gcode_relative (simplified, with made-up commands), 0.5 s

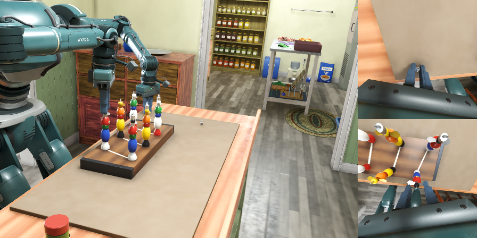R 389 -104 183, 0 0 -100, 35 -94 0, 31. L 343 364 30, 0 0 -100, -33 -94 0, 11. Base. Camera 877 -997 508, -26 91 -33, 95 29 6

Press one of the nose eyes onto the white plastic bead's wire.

T1 G91 G1 X22.6 Y-86.2 Z45.6
T2 G91 G1 X12.2 Y-66.9 Z74.2 A0.0 B0.3 C-6.9 S0.3
